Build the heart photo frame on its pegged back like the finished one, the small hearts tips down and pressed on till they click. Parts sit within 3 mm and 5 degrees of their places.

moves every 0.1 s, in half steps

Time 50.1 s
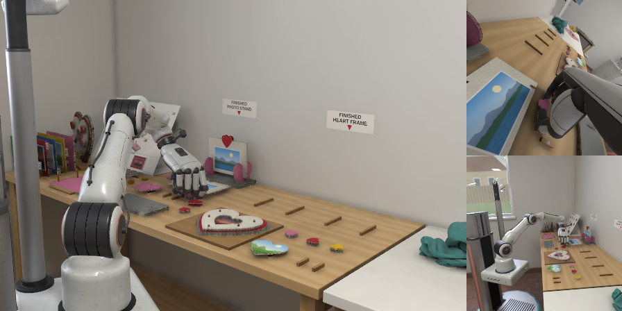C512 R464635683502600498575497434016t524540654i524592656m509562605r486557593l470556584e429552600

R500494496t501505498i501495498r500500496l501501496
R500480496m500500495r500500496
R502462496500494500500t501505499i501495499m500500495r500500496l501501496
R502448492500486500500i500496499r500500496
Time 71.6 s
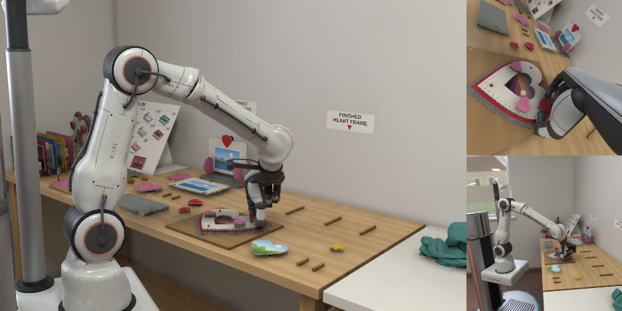C512 R517628613500600502486498599026t524534654i523599656m509561605r486557594l469555584e444517537

R521462481500502500500i500502500l501500500
R551470460500508500500
R572482443500514502500
R578490437500516502500
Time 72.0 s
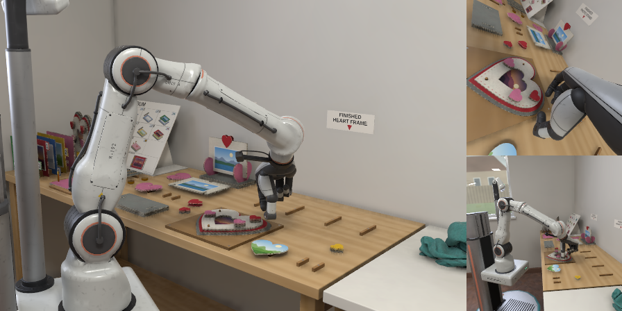C512 R527622606500600503492497600028t524532654i523601656m509562605r486557594l470556584e446517535

R580496437500518500500
R578498439498518500500
R580498439498518500500
R578498439498518500500
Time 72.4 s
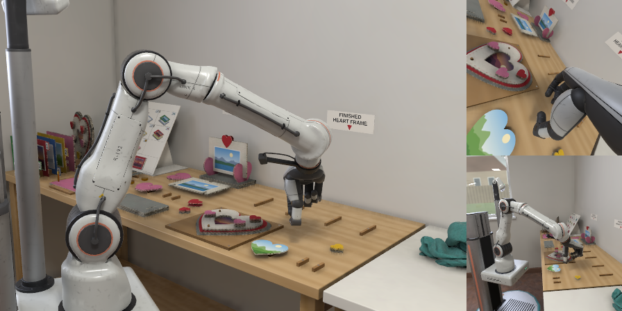C512 R544621592499600503505497600028t524532654i523601656m509562605r486557594l470556584e454519534

R580500439498518498500
R578502439500518498500
R578508439500520498500
R576514439498520498500
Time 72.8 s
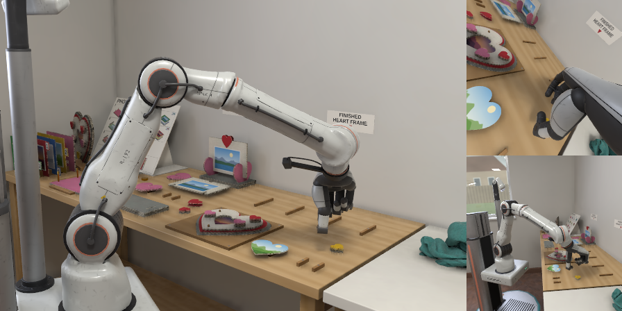C512 R561622579499600503519497598028t524532654i523601656m509562605r486557594l470556584e464523531

R558526454498518498500
R531538475500514498500
R508534494500510498500
R498516500
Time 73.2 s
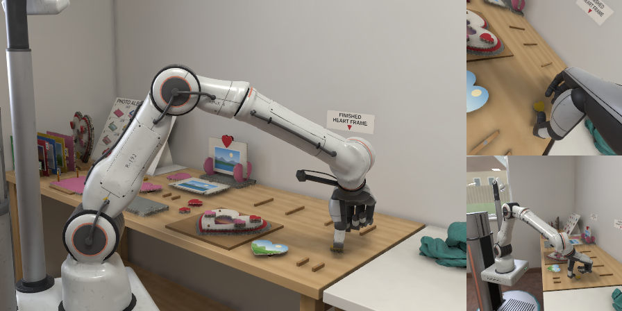C512 R570629573499600503529497596028t524532654i523601656m509562605r486557594l470556584e469526530

hold
hold
hold
R498518502498500498500t500506500i500497500
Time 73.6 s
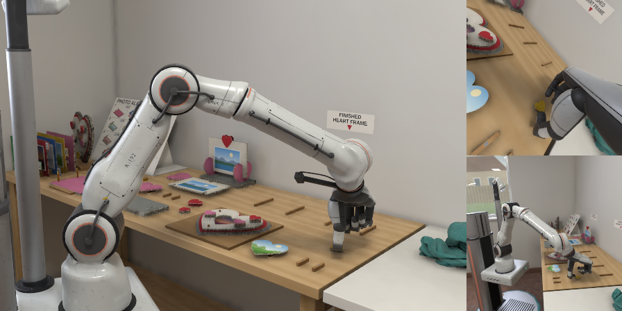C512 R570630573500600503530497595028t524532654i523601656m509562605r486557594l470556584e469526530

R498534502t500508500i500495500
R496530502500500498500
R498512500i501495500
R498502498i500496500
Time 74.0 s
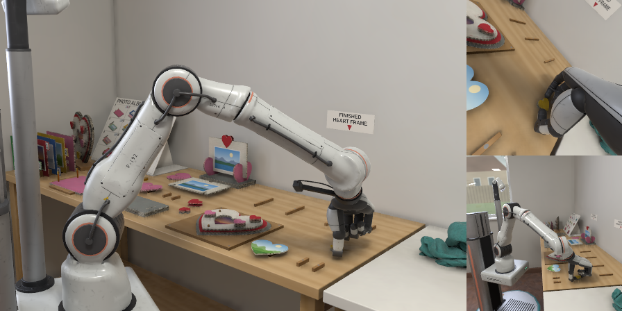C512 R570635573501600502530498595018t524539654i524596656m509561605r486557594l470556584e470527530

Ri501496500
Rt500501501i500496501
Rt500502501i500496501
Rt500499500i499500500
R498502498t500501499i500499499m500500498r500500498l500500499
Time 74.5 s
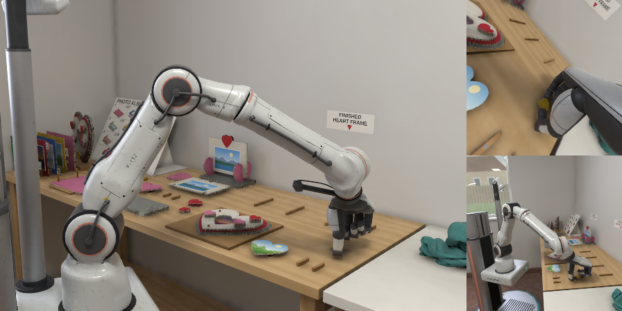C512 R570634573501600502530497595015t524540655i524592657m509561605r486557594l470556584e470527530

R498492498t501504498i501497498m500499495r500500496l500500496
R496478498i501495498r500500496l501500496
R496456500500508500500t501505499i501494499m500500495r500500496l501501496
R488444504500516500500t500505499m500500495r500500496l501501496
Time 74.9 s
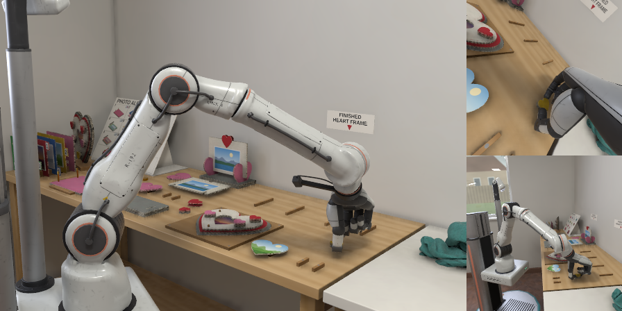C512 R569630573501600502532498595014t524541654i525591656m509561600r486557589l470556580e468525530

R459446520500524500500r500500496
R429458535500532500500t500506498i501494498m500500496r500501496l500501497
R414474543500538498500m500500496r499501496l500501497
R408488546500540498500
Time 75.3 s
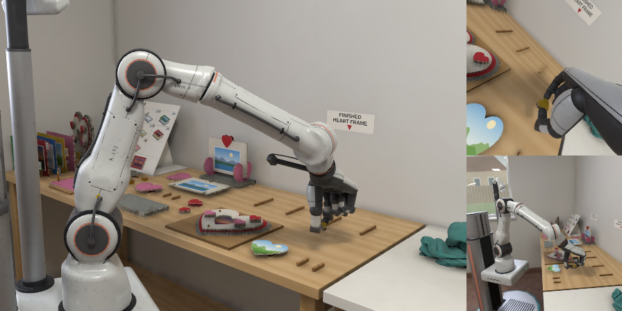C512 R557621580502600502553497585014t524541654i525591656m509561594r486558584l470557576e448517531

R412496543500538500500m500501496r499501496l500501497
R417496539500534500500
R429498533500530500500
R439500524500526502500m500502498r500502498l500501499
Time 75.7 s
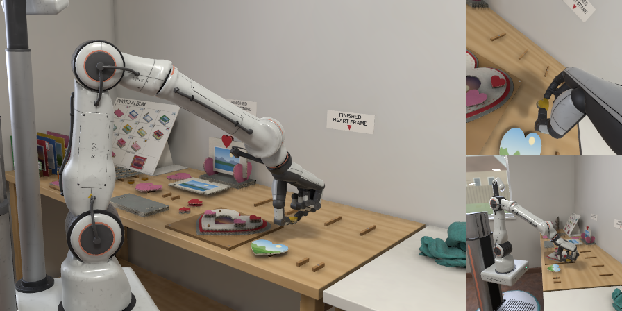C512 R540621588503600501574497568014t524541654i525591656m509562591r486558581l469558573e428514528

R445500518500522502500
R449498518500522502500
R449498516500522502500
R449500516500522502500
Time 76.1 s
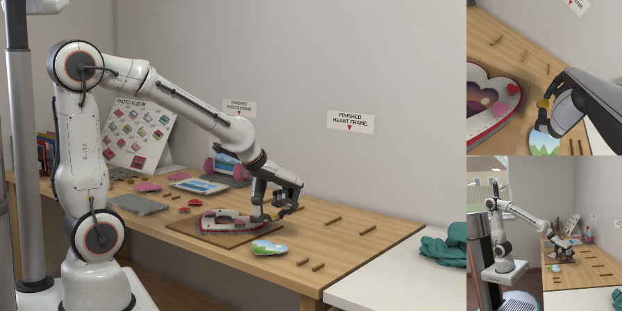C512 R528621592503600501584497554015t524541654i525591656m509564589r486560580l469559573e418514523

R448500514500520502500
R450500514498522502500
R444500512498524502500
R440500512500526500500
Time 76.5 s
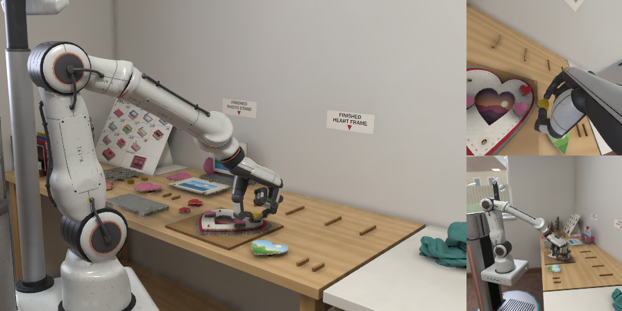C512 R516621596503600500592498540015t524541654i525591656m509564589r486560580l469559573e413515517

R434500510500526500500
R420500513500532502500
R408502513500538502500
R406504514498540502500
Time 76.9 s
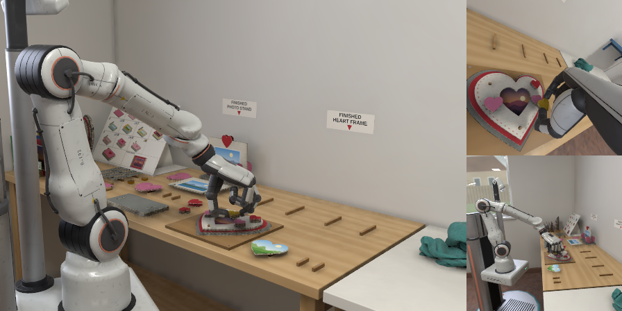C512 R499620598504600500598496517015t524541654i525591656m509564589r486560580l469559573e412517508

R412510513498536504500
R436518510498528504500
R464526505498522506500
R486522501498512506500
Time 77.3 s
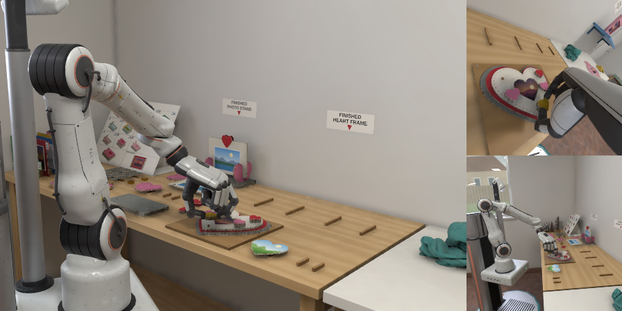C512 R485624601504600499600496494015t524541654i525591656m509564589r486560580l469559573e418516509

hold
hold
hold
R500500500500500502500
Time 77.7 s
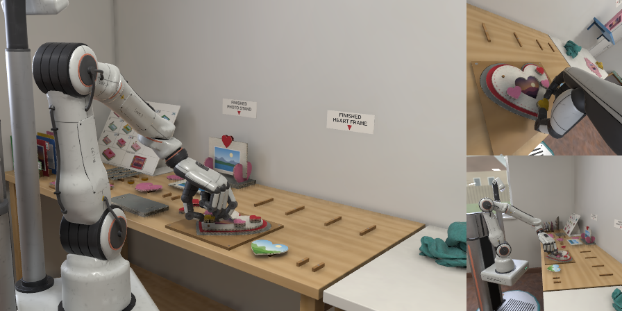C512 R485625601503600498600497493015t524541654i525591656m509564589r486560580l469559573e419516511

hold
R502504498
R502508498
R500510498
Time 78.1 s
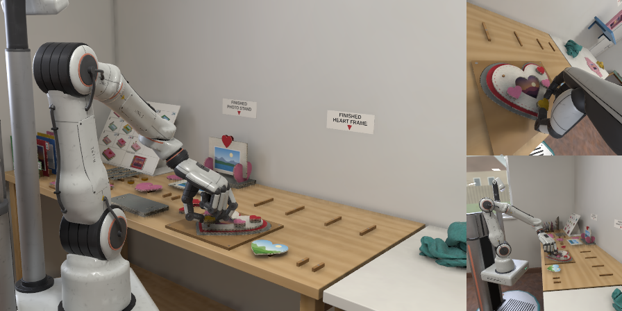C512 R485626601502600498600498493015t524541654i525591656m509564589r486560580l469559573e419515511

R500510498
R500510500
R500508500
hold
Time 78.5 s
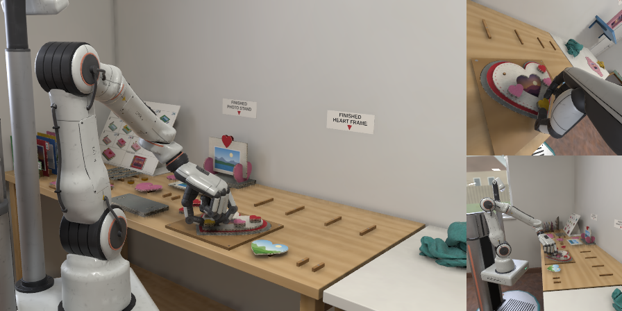C512 R485628601502600498600498493015t524541654i525591656m509564589r486560580l469559573e419515513

hold
hold
hold
R502500498
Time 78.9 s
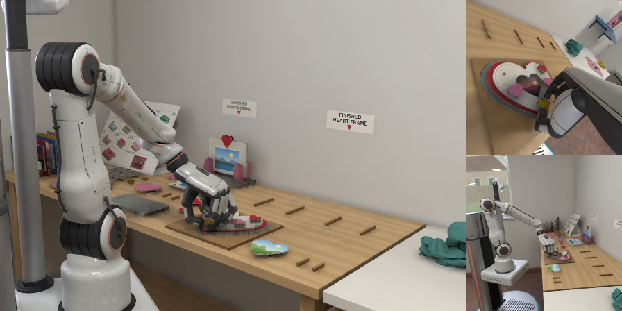C512 R485628601502600498600498493015t524541654i525591656m509564589r486560580l469559573e419515513

hold
hold
R500500500
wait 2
Rt501503500i501496499
Rt500501500i500499500
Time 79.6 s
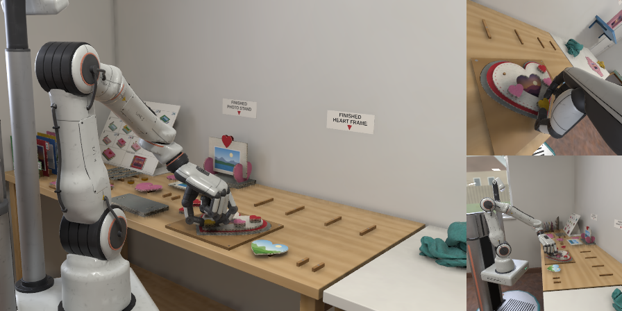C512 R485628601502600498600498493015t524541654i525591656m509564589r486560580l469559573e419515513

Rt500499500i500501500
Rt500498500i500502500
Rt500498500i500502500
Rt500497500i500503500
Rt499494500i499506500m500499505r500498503l500499502
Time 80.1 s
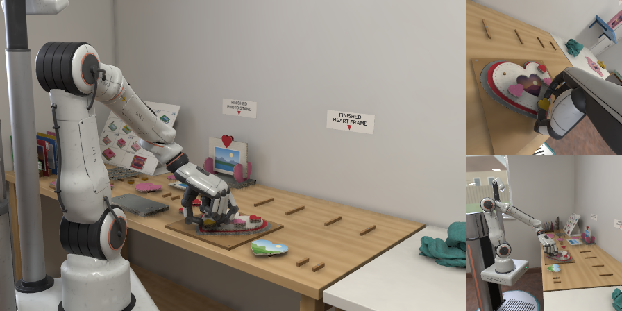C512 R485628601502600498600498493020t524538654i525594657m509564589r486560580l469559573e419515513

R502498498t500496500m500498510r500498509l501497507
Rm500497511l501498505
Rm499499510r500499505l501498507
Rr500500503l501499506
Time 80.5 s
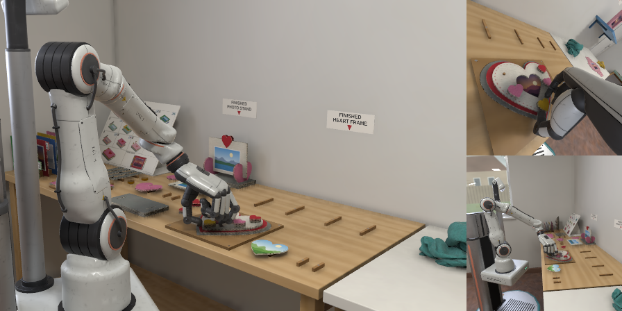C512 R485628601502600498600498493024t524534654i524599657m509561602r486557588l469556580e419515513

Rm500501504r500500503
Rr500500503
Rr500500503
Rm500500501r500500503l500500501
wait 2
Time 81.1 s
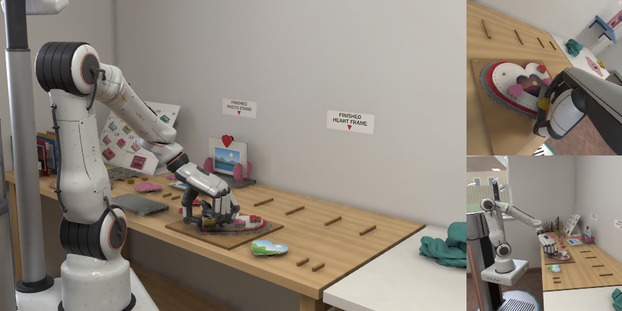C512 R485628601502600498600498493025t524534654i524599657m509562605r486557594l469556585e419515513

R498482502t499497500i499502499
R494464510
R483464537500496500500
R470478561500490500500i500501500
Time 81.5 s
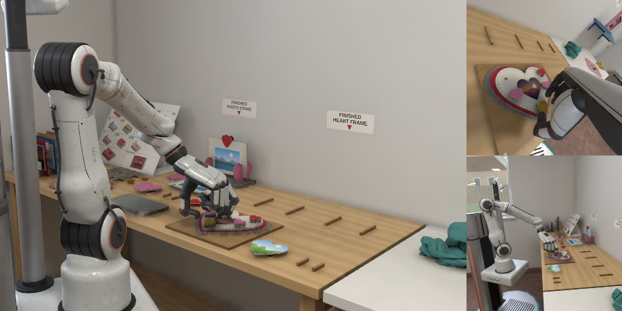C512 R483623604502600499600498494028t523532654i523601656m509562605r486557594l469556585e420515512

R463488575500488500500
R461494582500486500500
R463498581500484502500
R463500579502484502500
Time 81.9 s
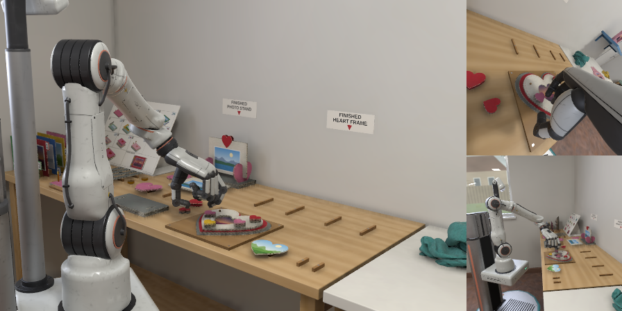C512 R475621621503600498600497504029t523532654i523601656m509562605r486557594l469556585e424514523

R463500579502484502500
R463504577502484502500
R463510577502484502500
R467518571502484502500
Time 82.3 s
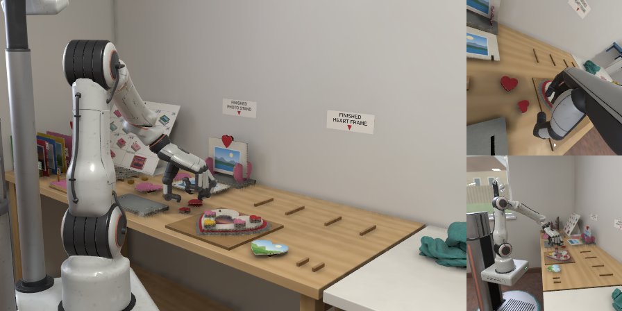C512 R467622639503600498599497515029t523532654i523601656m509562605r486557594l469556585e425514536

R480532545502486502500
R491540516504488502500
R498528500
hold
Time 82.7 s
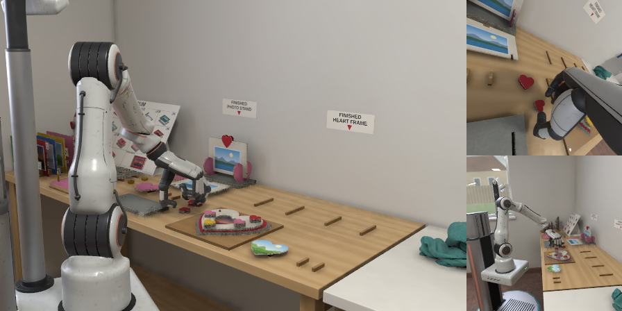C512 R464629645503600499597498523029t523532654i523601656m509562605r486557594l469556585e425515542

hold
hold
hold
hold
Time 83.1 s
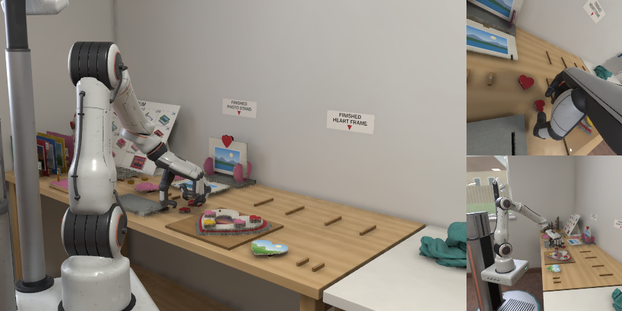C512 R464629645502600500597498523029t523532654i523601656m509562605r486557594l469556585e425515541

R500518498500500498500t501508500i500495500
R500534498
R500530498
R502510500i500496500
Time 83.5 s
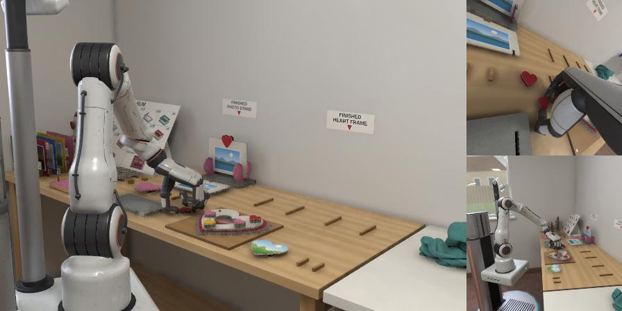C512 R464634645503600499597497523019t524539654i524597656m509562605r486557594l469556585e425516544

R502502498i500496501
Ri500496500
Rt500497500i500500501
Rt500500499i500499499m500500499r500500499l501500499
Rt500503499i500497499m500500496r500500496l501500496
R500500498t501506499i501494498m500499495
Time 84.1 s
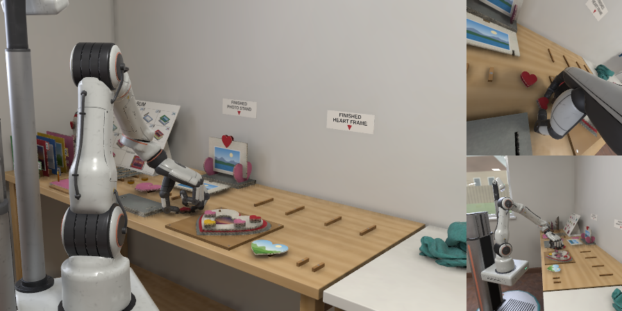C512 R464634645503600500597497523017t524539653i524593656m509562603r486557591l470556582e426516544

R500490498m500500495r500500496l501501496
R500478498500498500500t501505499m500500495r500500496l501501496
R500468498500488500500i501495499m500500495r500500496
R502466498500478500500m500500496r500501496l500501497
